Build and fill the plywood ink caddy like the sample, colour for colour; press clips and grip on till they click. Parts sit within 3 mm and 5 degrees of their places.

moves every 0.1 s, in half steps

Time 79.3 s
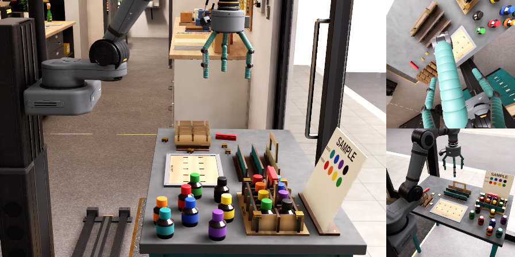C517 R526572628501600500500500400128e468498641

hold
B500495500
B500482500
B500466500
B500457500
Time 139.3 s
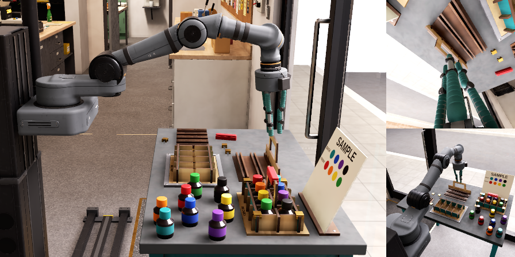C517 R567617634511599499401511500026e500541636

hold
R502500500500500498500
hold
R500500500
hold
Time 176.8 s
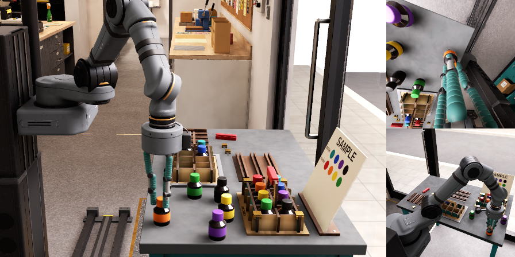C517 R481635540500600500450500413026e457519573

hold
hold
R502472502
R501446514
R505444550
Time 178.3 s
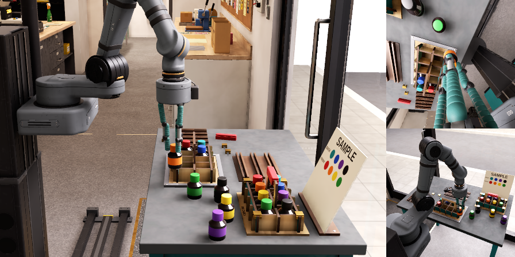C517 R488619602503600499450501413026e452501622

R514498621502500498500
R520500619
R524500611502500498500
R525504589
R525508563
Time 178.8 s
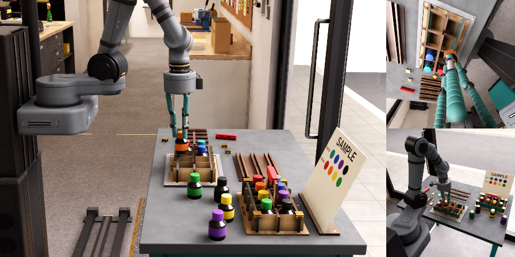C517 R493620632505600500450502413026e453501640

R516508531
R507508510
R502504500500500498500
hold
hold
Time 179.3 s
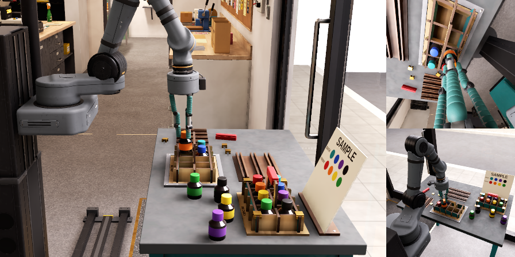C517 R496621636506600500450503413026e455502642

R500500500
hold
hold
R494500500
R490500499
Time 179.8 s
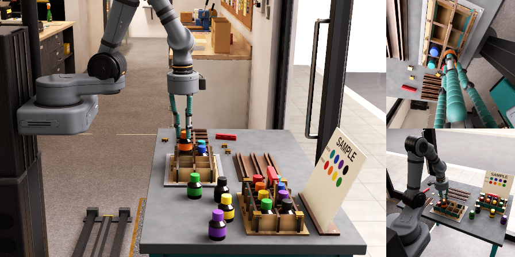C517 R495622636505600500450503413026e455502642

R498498500
R506498500
R508502498
R506504498502500500500
R502506498
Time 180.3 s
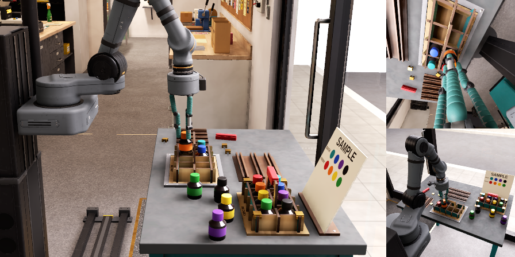C517 R496622636505600500450503413026e456502642

R500512500
R500520500
R500526502
R500534500
R500538500
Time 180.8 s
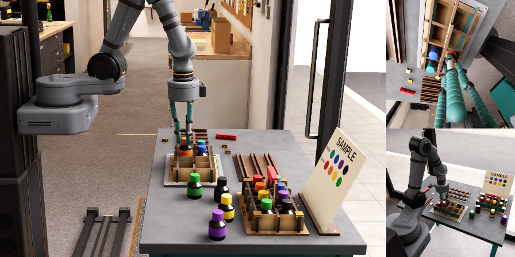C517 R496628636505600501450503413026e461504641

R502532500
R500524500
hold
R500502500
R500500500
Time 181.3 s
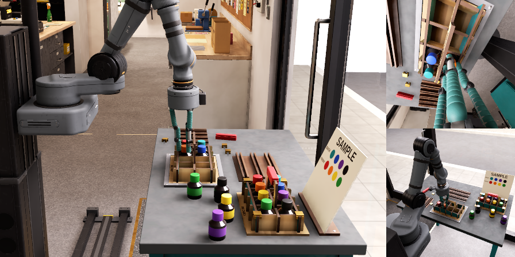C517 R496633636505600501450503413026e466507640

hold
R500500500500500500510
R500500500500500500507
hold
hold
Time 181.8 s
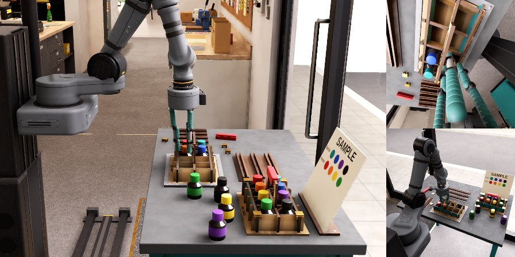C517 R496634636505600501450503413033e467507640

hold
hold
R500474500
R500446498
R495426490500496500500
R489422475500492500500
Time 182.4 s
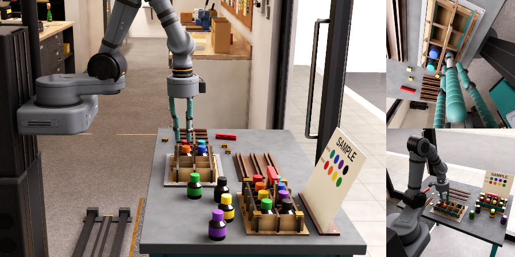C517 R495621634506600501452503412033e457503640

R483448439500484502500
R481478405500474502503
R496496386500470502500
R516500385498470502500
R526504385498470502500
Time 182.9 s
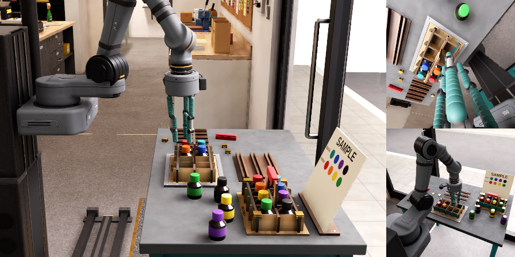C517 R495617608504600501474502403036e453501626

R526510387498470502500
R526514385498470502500
R526514385498470500500
R526514385498470500503
R526514385498470500500
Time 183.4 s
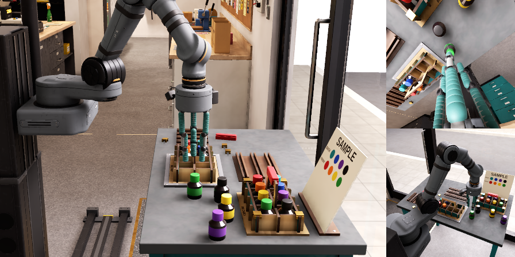C517 R502620578502600501502501400039e462508604

R526516387498470500500
R528516387498470500500
R526516385498470500500
R526514385498470500500
R528514385498470498500
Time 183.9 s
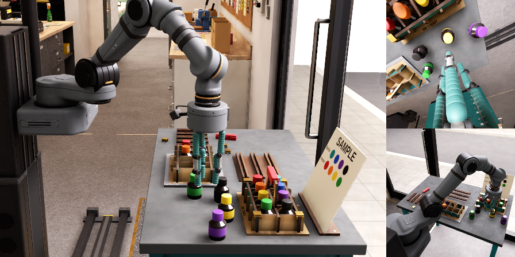C517 R509624547500600501530501405039e469520582

R528514385498470498503
R526514393498474500503
R523512407498476500500
R520510433498482498500
R512504457498490498500
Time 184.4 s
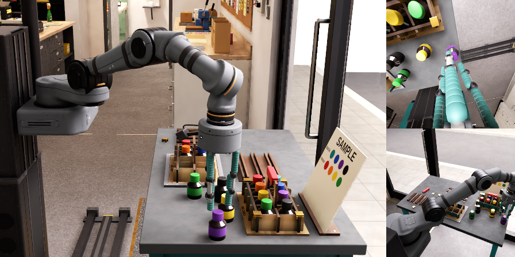C517 R514628524499600501549502413042e473541563

R507500480496496498500
hold
hold
hold
hold
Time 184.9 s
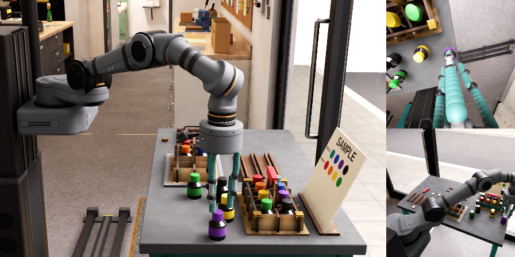C517 R515628522500600500550500413042e473543562

hold
R502514498
R502530498
R502536498
R500530500500500500480
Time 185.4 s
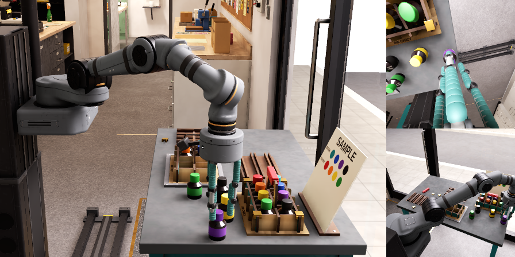C517 R515633522500600500550500413042e474546562

R500518500
hold
R500502500
hold
hold
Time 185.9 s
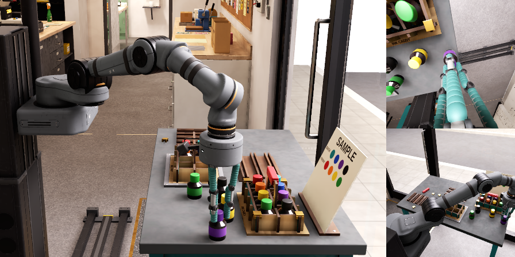C517 R515635522500600500550500413026e474547561

hold
R500500500500500500495
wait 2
R500474504
R499446512
R500422536
R501414564
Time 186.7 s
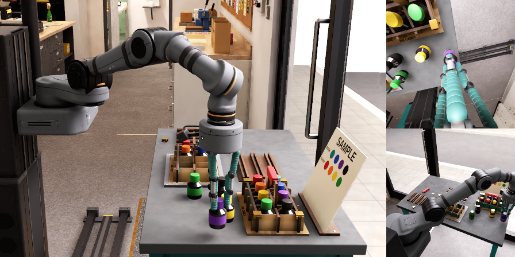C517 R515625525500600500550499413026e473539565

R502420586502500502500
R501440598502500504500
R500466610
R500488618502500504500
R500498622
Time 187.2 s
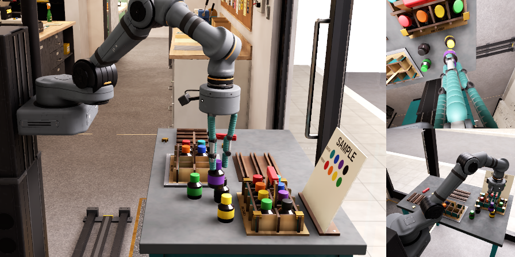C517 R515612551499600500550500413026e470520584

R502500622
R500500620502500504500
R500500620
R500506618
R500512618500498502500
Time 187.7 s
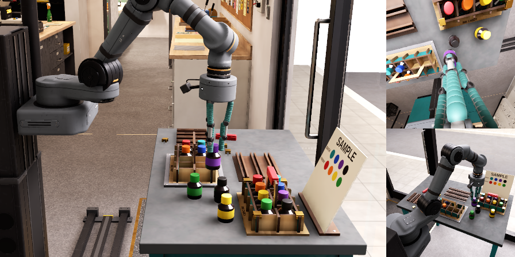C517 R516613584497600500550501413026e470511604

R500514618
R500514618500500504500
R494514614
R486518607502500502500
R480518583
